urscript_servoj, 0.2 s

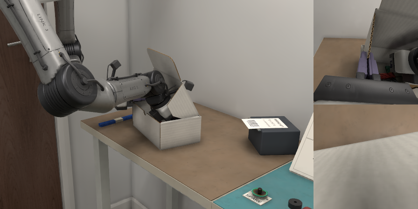R joints 27 13 -72 86 8 -57 42, 441 44 35, 46 29 -84, 52 -86 -1, 0. L joints -9 15 -57 98 -86 -86 97, 322 120 110, 87 49 -7, 49 -87 -2, 2. Torso joints 492. Base. Camera 497 -1054 480, -10 94 -32, 99 11 0
servoj([0.4656, 0.2321, -1.2517, 1.5077, 0.1435, -1.0026, 0.7381]) # right
rq_move(255) # right
servoj([-0.1526, 0.2570, -0.9867, 1.7172, -1.4950, -1.5047, 1.7007]) # left
rq_move(250) # left
set_torso([0.492])
set_base([0.000, 0.000, 0.0000])

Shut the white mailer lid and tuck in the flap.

servoj([0.4626, 0.2290, -1.2534, 1.4981, 0.1413, -0.9962, 0.7393]) # right
servoj([-0.1531, 0.2595, -0.9876, 1.7206, -1.4948, -1.5014, 1.7055]) # left
rq_move(255) # left
set_base([0.000, 0.000, -0.0002])
